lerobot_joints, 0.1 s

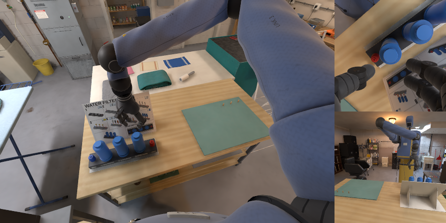R joints 105 11 -109 116 -69 6 135, 596 89 302, 1 0 -100, 54 84 1, 48, tips 0 -36 176, 15 35 178, -15 34 178. Torso joints 907. Head -9 48. Camera 136 -16 881, 66 -11 -74, -16 -99 0
{"j1.pos": 105.4, "j2.pos": 11.4, "j3.pos": -109.4, "j4.pos": 115.6, "j5.pos": -69.2, "j6.pos": 6.1, "j7.pos": 135.5, "grip.pos": 32, "thumb_x.pos": 0.0, "thumb_y.pos": -36.4, "thumb_z.pos": 176.3, "index_x.pos": 15.2, "index_y.pos": 34.7, "index_z.pos": 177.9, "middle_x.pos": -15.2, "middle_y.pos": 34.2, "middle_z.pos": 177.9, "t1.pos": 906.9, "pan.pos": -9.2, "tilt.pos": 47.8}

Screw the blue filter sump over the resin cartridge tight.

{"done": true}
